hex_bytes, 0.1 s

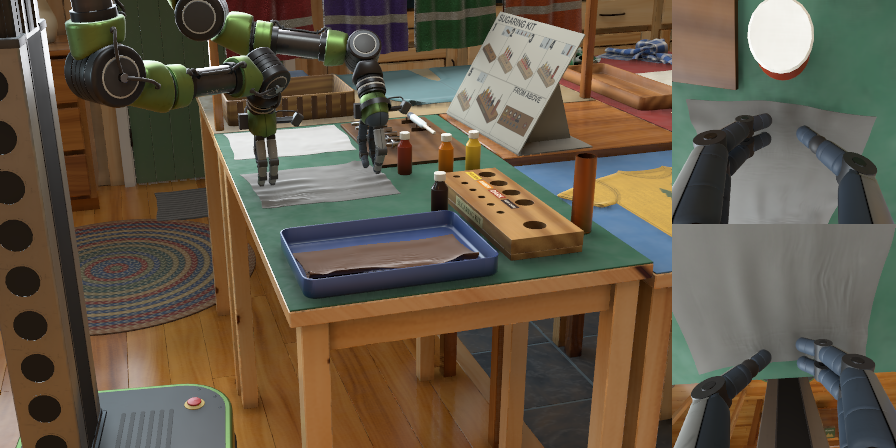R -163 554 1720, 0 100 -2, 27 -2 -96, 27, tips 0 -23 146, 12 21 146, -12 21 146. L 65 554 1786, -1 100 1, 28 1 -96, 27, tips 0 23 145, 12 -21 147, -12 -21 147. Base. Camera 1389, -1 36 93, 100 3 0

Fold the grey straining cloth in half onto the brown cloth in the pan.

7FA80080780E8067F5C98800800800800800800800800800800800800800800800C95800800800800800800800800800800800800
